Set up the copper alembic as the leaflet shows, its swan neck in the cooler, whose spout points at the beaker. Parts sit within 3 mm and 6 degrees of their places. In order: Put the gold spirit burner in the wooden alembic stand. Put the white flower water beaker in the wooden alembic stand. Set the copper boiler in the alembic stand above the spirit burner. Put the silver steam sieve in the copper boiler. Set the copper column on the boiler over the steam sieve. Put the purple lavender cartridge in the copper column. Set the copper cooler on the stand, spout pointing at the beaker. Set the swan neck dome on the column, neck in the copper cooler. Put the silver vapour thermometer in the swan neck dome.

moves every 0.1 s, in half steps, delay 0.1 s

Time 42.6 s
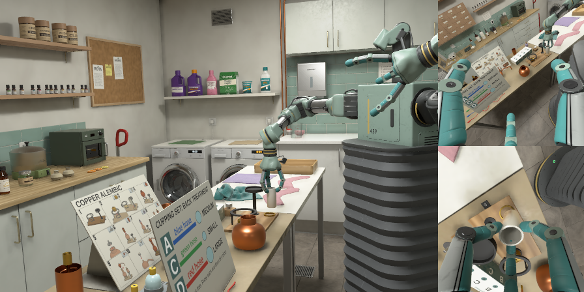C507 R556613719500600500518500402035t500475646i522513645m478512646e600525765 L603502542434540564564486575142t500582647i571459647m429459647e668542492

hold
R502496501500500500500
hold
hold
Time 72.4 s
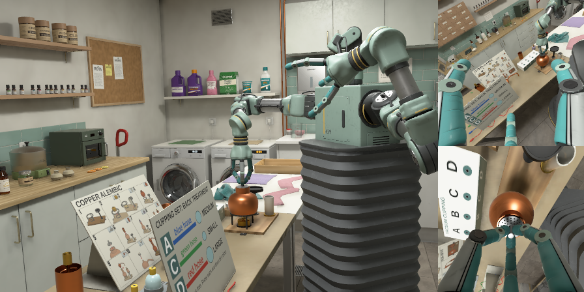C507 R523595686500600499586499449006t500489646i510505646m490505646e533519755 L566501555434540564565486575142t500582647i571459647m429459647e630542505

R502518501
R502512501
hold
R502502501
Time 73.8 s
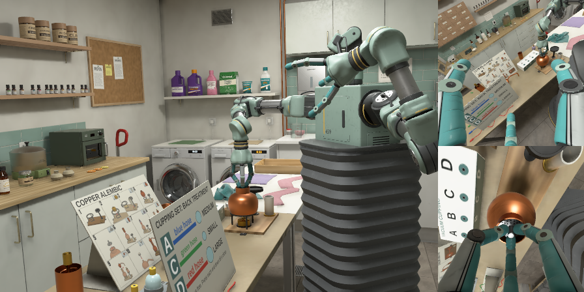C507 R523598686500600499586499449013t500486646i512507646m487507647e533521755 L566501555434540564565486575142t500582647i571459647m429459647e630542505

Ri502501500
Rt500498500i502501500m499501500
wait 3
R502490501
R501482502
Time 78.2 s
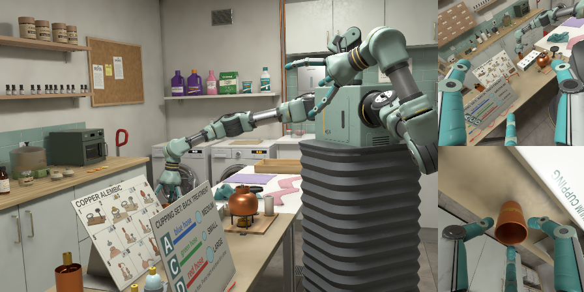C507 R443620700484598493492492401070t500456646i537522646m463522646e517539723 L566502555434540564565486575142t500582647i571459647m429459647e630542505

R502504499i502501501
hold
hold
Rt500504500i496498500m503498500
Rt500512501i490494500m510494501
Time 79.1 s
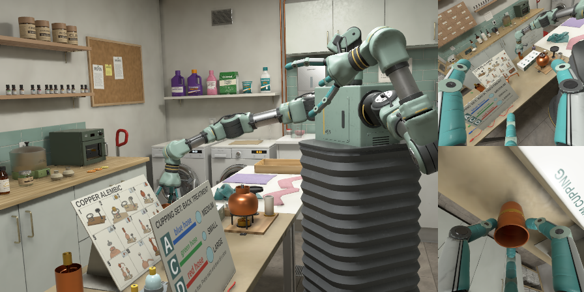C507 R443621700484598493492492401055t500465647i531518647m469518647e517540723 L566501555434540564565486575142t500582647i571459647m429459647e630542505

Rt500533484i460477475m539477476
Rt500533484i461477475m539477475
Rt500532485m538477476
Rt500531485
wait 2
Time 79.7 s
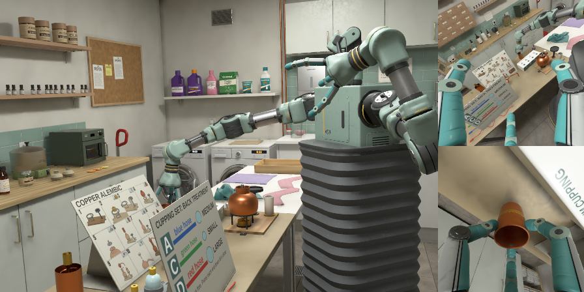C507 R443621700484598493492492401052t500467646i529518646m471518646e517540723 L566501555434540564565486575142t500582647i571459647m429459647e630542505

hold
R504494501
R506492500
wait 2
R504492501
hold
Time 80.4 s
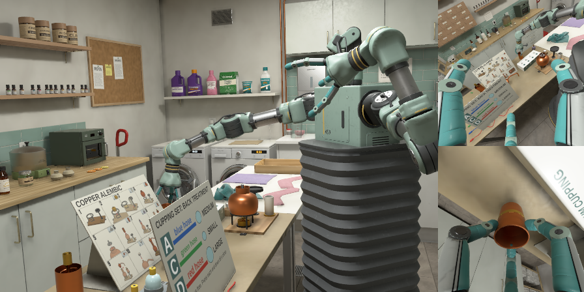C507 R443621700484598493492492401052t500467646i529518646m471518646e518540723 L566501555434540564565486575142t500582647i571459647m429459647e630542505

hold
R504490501
R504482501
R508466500500498500500
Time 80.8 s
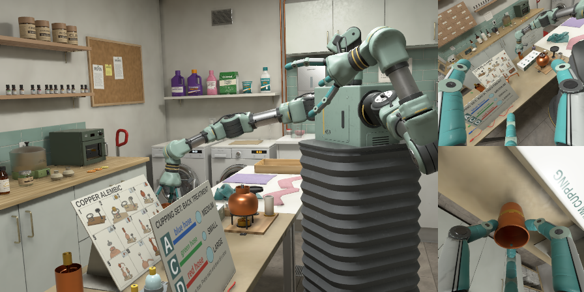C507 R443620700484598493492492401052t500467646i529518646m471518646e518539724 L566501555434540564565486575142t500582647i571459647m429459647e630542505

R514448498500494500500e501466518
R524420495500484500500e506450536
R535400492500476500500e514438550
R549380489500466500500e518434557
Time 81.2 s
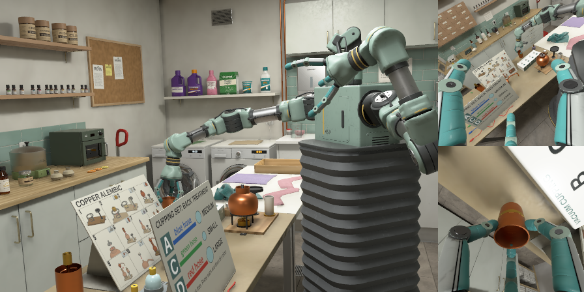C507 R446609700484598492500492400052t500467646i529518646m471518646e519531731 L566501555434540564565486575142t500582647i571459647m429459647e630542505

R560372485500458500500e522432558
R564364484499454498500
R568362483499450498500
R570366483499450498500
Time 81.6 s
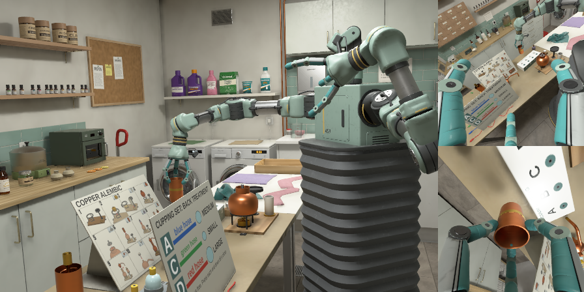C507 R457587697487598488525492404052t500467646i529518646m471518646e524519742 L566501555434540564565487575142t500582647i571459647m429459647e630541505

R574372482499450498500t500531486i462476476
R586392480499450498500
R598412479499450498500
R616440476500450500500
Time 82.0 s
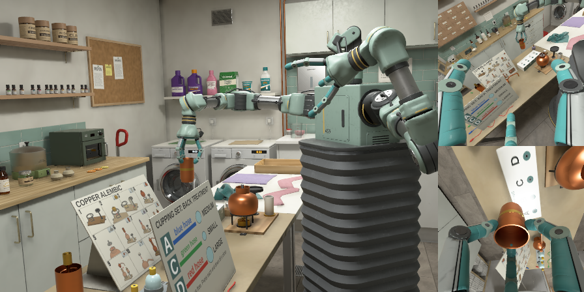C507 R471568694491598485553492415052t500467646i530518646m471518646e529512750 L566502555434540564565486575142t500582647i571459647m429459647e630542505

R630464474500450500500
R641484475499450498500
R644496474499450498500
R645508476499450498500e532504535
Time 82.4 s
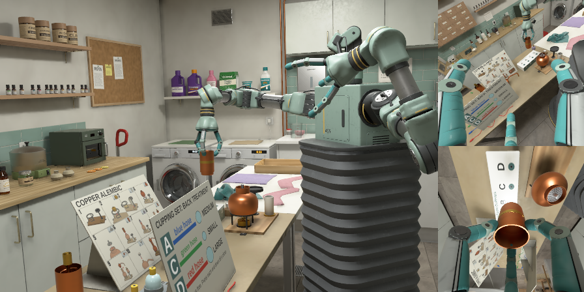C507 R494564690496598483575492434052t500467646i530518646m471518646e536511758 L566501555434540564565486575142t500582647i571459647m429459647e630542505

R642518479499450498500e529504529
R627528485499454498500e523512523
R607530491499460498500e518516520
R579528495499470498500
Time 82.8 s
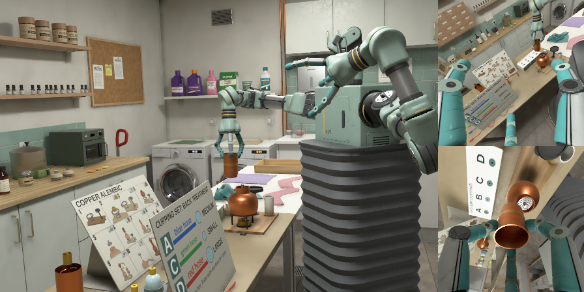C507 R516568687500598483590492458052t500467646i530518646m471518646e541513763 L566502555434540564565486575142t500582647i571459647m429459647e630542505

R556520499499480498500
R531510500
R515502500499496498500m537476476
hold
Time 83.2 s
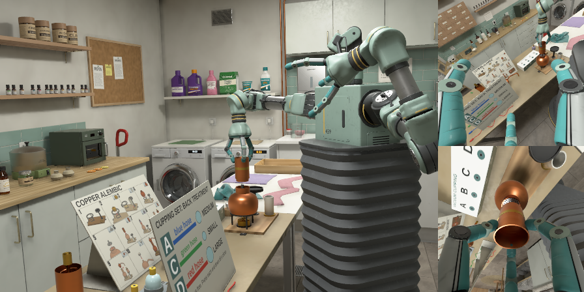C507 R523571687502598483594492466052t500467646i530518646m471518646e542515764 L566501555434540564565486575142t500582647i571459647m429459647e630542505

hold
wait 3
R502498501
R502500501
hold
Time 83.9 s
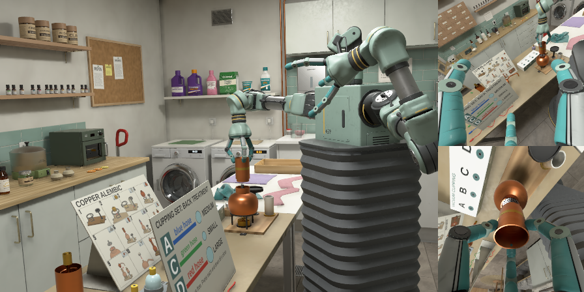C507 R523572686503598482594491466052t500467646i529518646m471518646e542515764 L566501555434540564565486575142t500582647i571459647m429459647e630542505

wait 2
R502498499
R500502500502500501500
R500508500
R500512500
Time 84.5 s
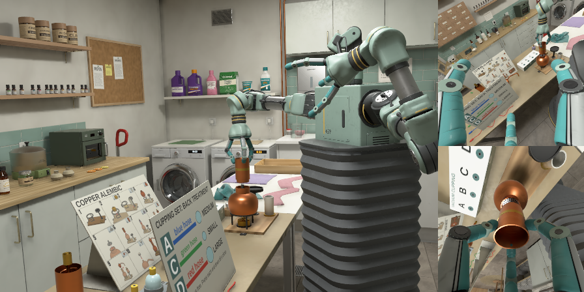C507 R523573686503599483594492466052t500467646i529518646m471518646e542515764 L566501555434540564565486575142t500582647i571459647m429459647e630542505

R502516499502500499500
R502518501
R502520501
R501518502
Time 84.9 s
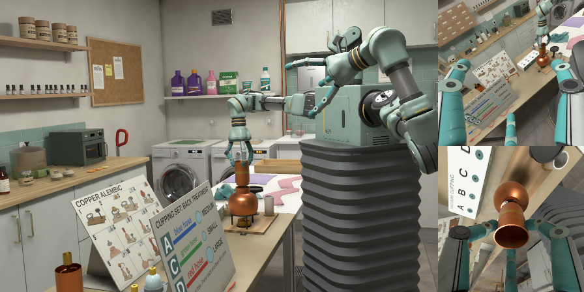C507 R523576686503599484594492466052t500467646i529518646m471518646e541516763 L566501555434540564565486575142t500582647i571459647m429459647e630542505

R502516501i463475476m537475476
R502512501501500502500
R502508501
R502504499
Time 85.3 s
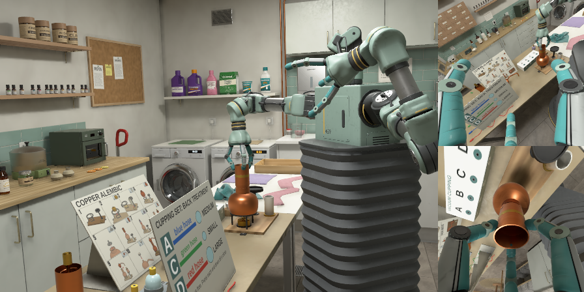C507 R523580686503599484594492466052t500467646i530517646m471517646e541518763 L566501555434540564565486575142t500582647i571459647m429459647e630542505

hold
hold
R502496501
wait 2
R502498501t500517494i479486491m521486491
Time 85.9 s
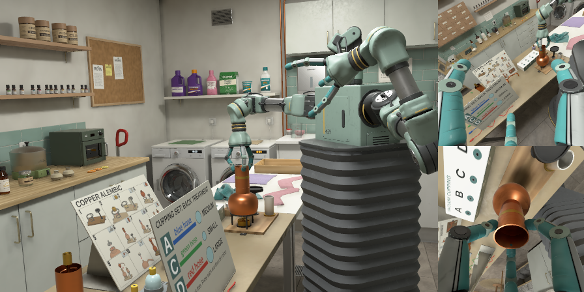C507 R523580686502599484594492466053t500466646i530517646m470517646e541518763 L566501555434540564565486575142t500582647i571459647m429459647e630542505

R502496501t500500499i499500500m501500500
Rt500499500i501501500m499501500
Rt500498500i502501500m498501500
Rt500497500i503501500m498501500
Rt500492500i506503500m494504500
Ri506504500m493504500
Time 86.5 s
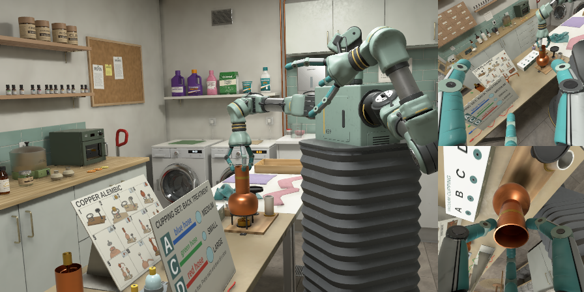C507 R523580686502599485594492466060t500462646i533519646m467519646e541518763 L566501555434540564565486575142t500582647i571459647m429459647e630542505

hold
Rm497501500
hold
hold
Rt500499500
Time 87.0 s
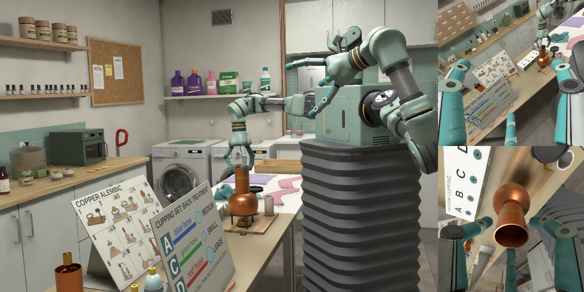C507 R523580686502599485594492466073t500455646i538522646m461522646e541518763 L566501555434540564565486575142t500582647i571459647m429459647e630542505

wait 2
R502492501
R501484504
R496468507501502502500
R487454514502508506500t500503500i497498500m503498500
R472442525504516513500t500511500i490494500m510494500
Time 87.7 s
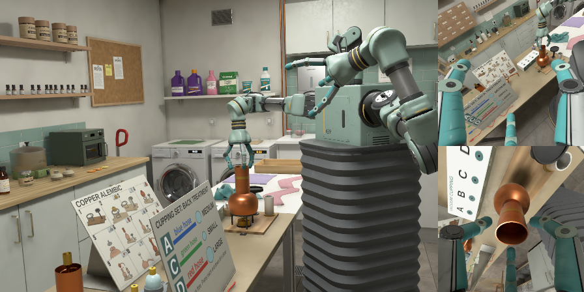C507 R522576687501599485593494464072t500456646i538522646m462522646e542516764 L566502555434540564565486575142t500582647i571459647m429459647e630542505

R453436534506526523500t500511500i490494500m510494500
R436442545509536531500t500511500i490494500m510494500
R423452551509544539500t500511500i490494500m510494500
R421474559506548544500t500508501i494496500m507496500
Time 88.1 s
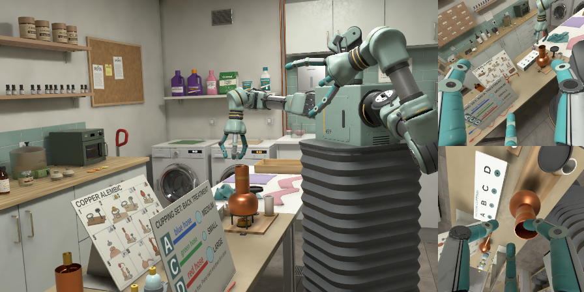C507 R511566694482598490584510447044t500470646i526515646m474515646e545513766 L566501555434540564565486575142t500582647i571459647m429459647e630542505

R425496565503550547500t500507498i489494496m511494496
R434526575498550546500t500502500i498499500m502499500
R440550581493552543500t500507498i491495497m509495497
R441568587489552536500t500517493i480488489m520489489
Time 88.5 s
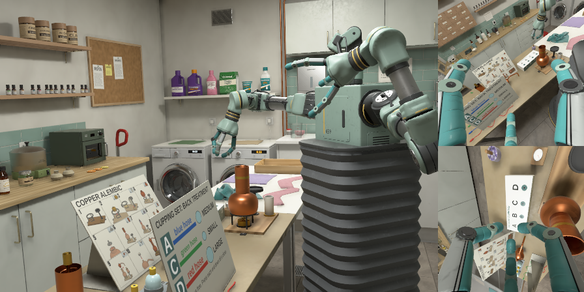C507 R497569707455589500559529425027t500477645i518511645m482511645e551518771 L566502555434540564565486575142t500582647i571459647m429459647e630542505

R442576591485552527500t500501500i499499500m501499500
R439580594478552512500t500493504i508505505m492505505
R439582594475552499500t500490505
R438580592473552485500
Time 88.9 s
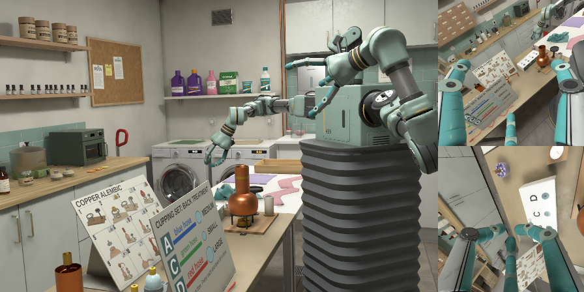C507 R486582722448585506529524407026t500478646i517510646m482510646e558522775 L566501555434540564565486575142t500582647i571459647m429459647e630542505

R440574589473552476500
R441570585474550468500
R442568583477548461500i501500500e440500465
R445564578479546460500
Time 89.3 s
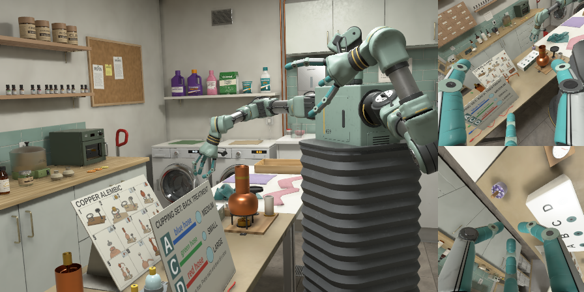C507 R475596738466594506502507400029t500477647i519511647m481512647e553523772 L566501555434540564565486575142t500582647i571459647m429459647e630542505

R448558575483546461500
R453552569486542464500
R459548561489538468500
R466538551492532473500
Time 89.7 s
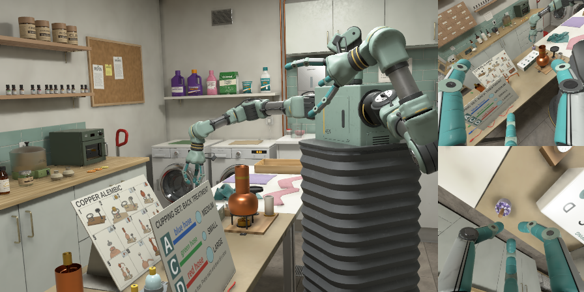C507 R467607750490599502477499403030t500477647i520511647m481512647e539526761 L566501555434540564565486575142t500582647i571459647m429459647e630542505

R475528538497524480500
R486516523499514488500
R495506512
R501500504499502498500
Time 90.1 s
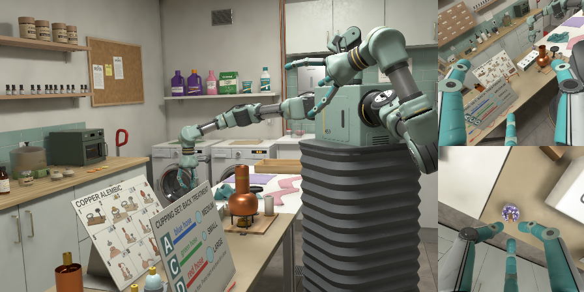C507 R463611755500600500466500406030t500477647i520511647m481512647e531530752 L566501555434540564565486575142t500582647i571459647m429459647e630542505

R503496503500502500500
hold
hold
R504504499
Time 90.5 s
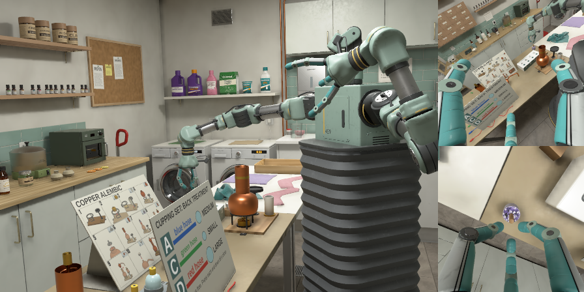C507 R463611755500600500465500406030t500477647i520511647m481512647e531531751 L566501555434540564565487575142t500582647i571459647m429459647e630542505

R504510499
R504522499
R502530499t500504500i497498500m503498500
R504540499t500505498i494497497m506496497
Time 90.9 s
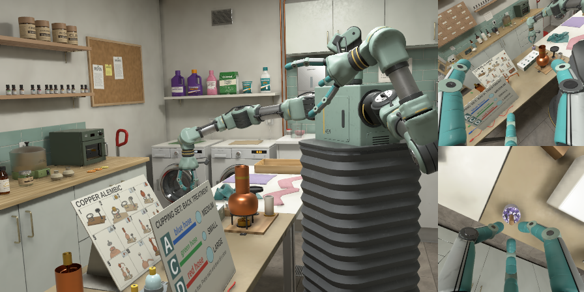C507 R463615755500600500465500406028t500478647i519511647m481511647e530533750 L566501555434540564565486575142t500582647i571459647m429459647e630542505

R504544499t500503500i497498500m502498500
R504540499t500505498i494496497m506496497
R504530499t500500501i501500501m499501501
R504520499
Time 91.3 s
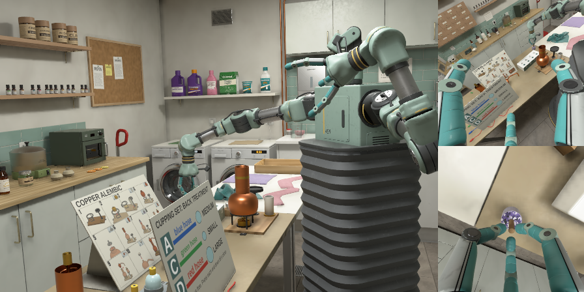C507 R463622755500600500465500406017t500483646i514508645m486508645e529538747 L566501555434540564565486575142t500582647i571459647m429459647e630542505

R504510499
Ri501501501
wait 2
Rt500505500i495498500m504498500
hold
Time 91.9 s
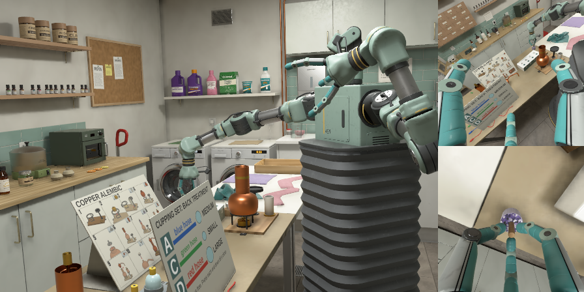C507 R463624755500600500465500406022t500481647i516509647m484510646e529539747 L566501555434540564565486575142t500582647i571459647m429459647e630542505

Rt500506500i495497500m504497500
Rt500506500i495497500m504497500
Rt500505500i495497500m504497500
Rt500501499i499499499m504497500
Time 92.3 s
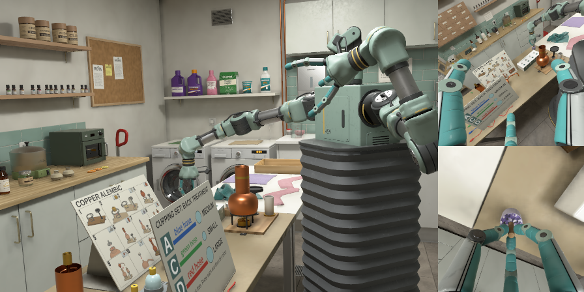C507 R463624755500600500465500406010t500488647i511507647m488507647e529539747 L566501555434540564565486575142t500582647i571459647m429459647e630542505

Rt500506496i492495495m507496496
Rt500513493i484491490m514492491
hold
hold
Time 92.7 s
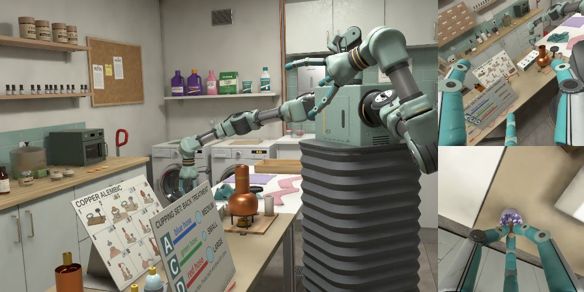C507 R463624755500600500465500406007t500489646i510506647m490506646e529539747 L566501555434540564565486575142t500582647i571459647m429459647e630542505

Rm513493491
hold
Ri485490491
hold
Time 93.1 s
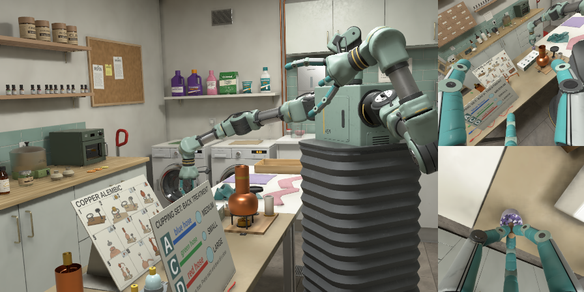C507 R463624755500600500465500406006t500490646i510507647m490506646e529539747 L566501555434540564565486575142t500582647i571459647m429459647e630542505

hold
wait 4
R504490499
R505482496
R508466492500496500500
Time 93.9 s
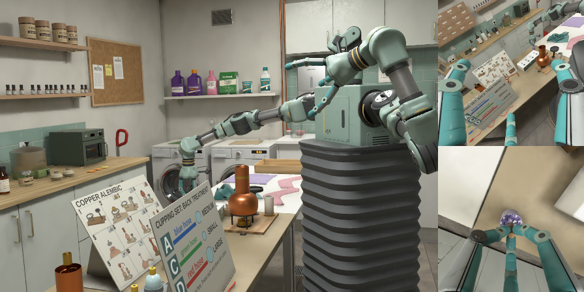C507 R463624755500600500465500406006t500490646i510506647m490506646e529538747 L566501555434540564565486575142t500582647i571459647m429459647e630542505

R514450484500488500500e514458527
R526428468500478500500
R538412450500466500500
R550398432500454500500
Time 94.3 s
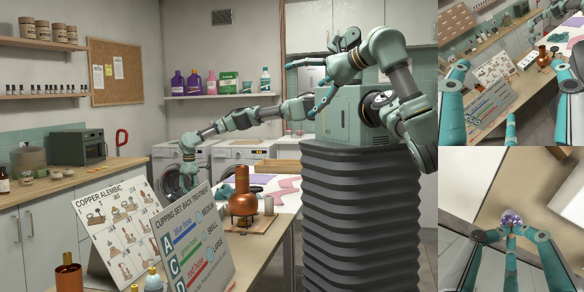C507 R466615751500600500473500404006t500490646i510506647m490506646e533529755 L566502555434540564565486575142t500582647i571459647m429459647e630542505

R559392419500444500500t500512494i484489489m515492491
R564388410500438500500t500514492i482488487m517491489
R565388405500434500500t500515491i480487485m519490487
R565388405499434498500i480487486m519490488
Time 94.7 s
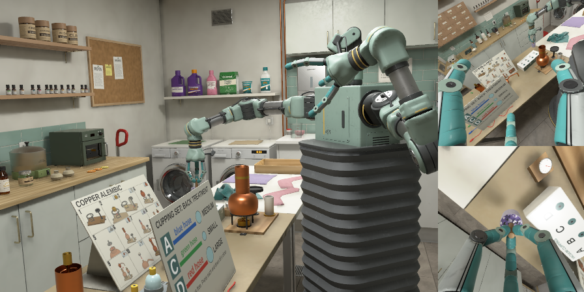C507 R476597737499600500506500400006t500490646i510506646m490506646e541521763 L566501555434540564565487575142t500582647i571459647m429459647e630542505

R563390406499434498500
R565390405499434498500t500515492
R565390405499434498500e493460491
R565388405499434498500e487454485
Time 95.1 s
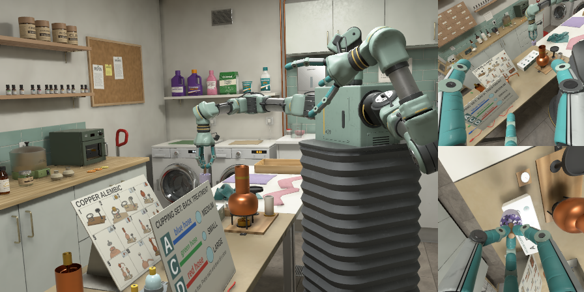C507 R487578721499600500545501410006t500490646i510506646m490506646e543515765 L566501555434540564565486575142t500582647i571459647m429459647e630542505

R565390405499434498500e478446473
R569396406499434498500e474450468
R574406409499434498500
R585428412499436498500
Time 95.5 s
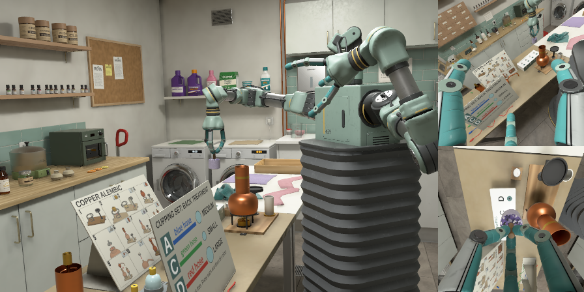C507 R498560705499600500576501435006t500490646i510506646m490506646e540507761 L566502555434540564565486575142t500582647i571459647m429459647e630542505

R595452417501436498500
R600478427501440498500
R595496440499448498500
R579506457499462498500
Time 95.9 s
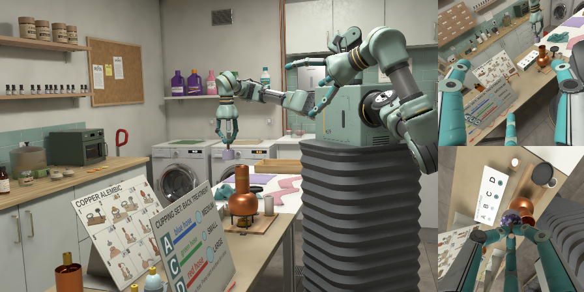C507 R514552691499600500594501467006t500490646i510506646m490506646e537502757 L566501555434540564565486575142t500582647i571459647m429459647e630542505

R557508472499474498500
R531504485499486498500
hold
hold
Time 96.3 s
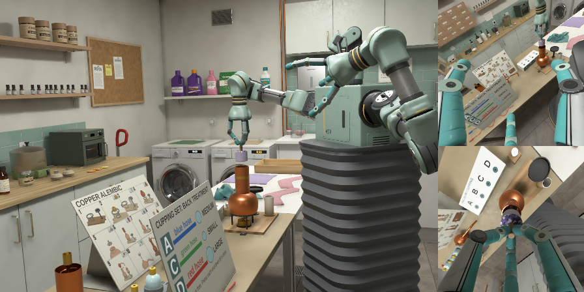C507 R523554686499600500598501482006t500490646i510506646m490506646e536502755 L566502555434540564565486575142t500582647i571459647m429459647e630542505

hold
hold
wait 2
R501498504
hold
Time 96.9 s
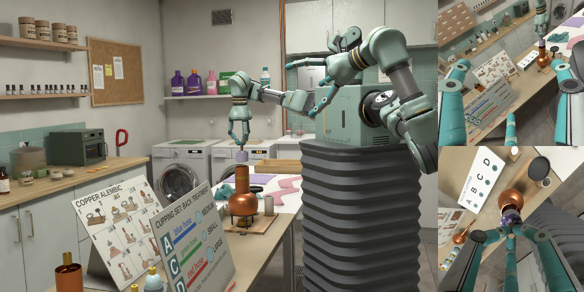C507 R523554686500600500598500482006t500490646i510506646m490506646e536502755 L566501555434540564565486575142t500582647i571459647m429459647e630542505

hold
R502498501
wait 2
R502502501
R501506502502500501500
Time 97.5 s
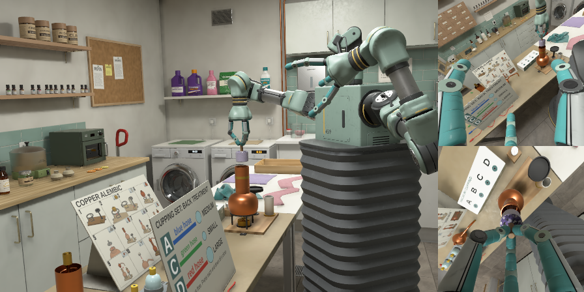C507 R523554686500600500598500482006t500490646i510506646m490506646e536502755 L566501555434540564565486575142t500582647i571459647m429459647e630542505

R501512502
R500518500504500501500
R500524500504500501500
R500530500
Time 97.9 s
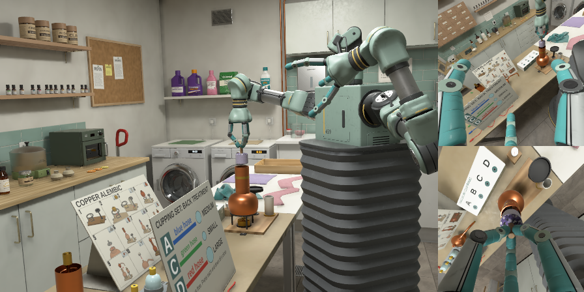C507 R523557686499600502598501482006t500490646i510506646m490506646e535503754 L566501555434540564565486575142t500582647i571459647m429459647e630542505

R502536501
R502540501
R505548503
R502552501
